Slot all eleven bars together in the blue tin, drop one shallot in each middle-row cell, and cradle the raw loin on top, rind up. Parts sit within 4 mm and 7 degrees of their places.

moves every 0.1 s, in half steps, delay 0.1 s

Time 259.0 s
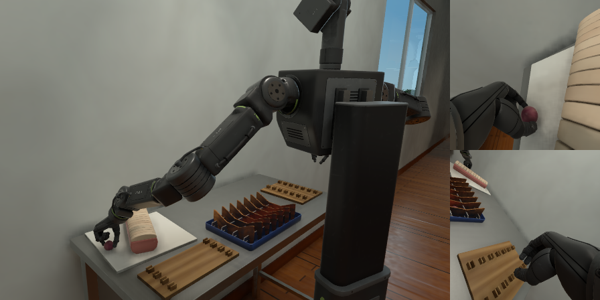C513 R614595610475597508408474530015t513526605i518554605m504553605r489554602l476555591e685526548 L402632478500600500597500477016t513480604i513440605m506463558r492466552l483467548e476557427

L502432500
L502432500m500500497r500500498l500500498
L502444500
L502464500
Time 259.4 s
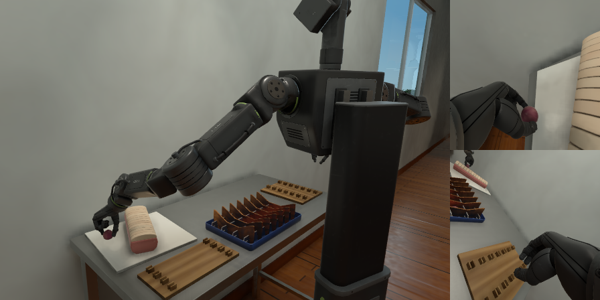C513 R614595610475597508408474530015t513526605i518554605m504553605r489554602l476555591e685526548 L402622478500600500597500477016t513480604i513440605m506463555r492467550l482467545e475551422

hold
Lm500499499r499499499l500499499
hold
hold
hold
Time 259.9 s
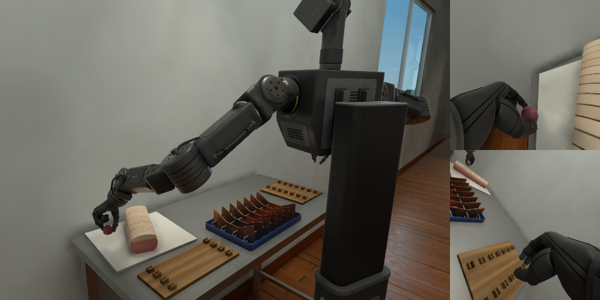C513 R614595610475597508408474530015t513526605i518554605m504553605r489554602l476555591e685526548 L402619478500600500597500477016t513480604i513440605m506462554r491466549l482466544e475550422

hold
L502498498
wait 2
L516480503
L535464509500504500500
L570460520500510500500
L599466528500514500500
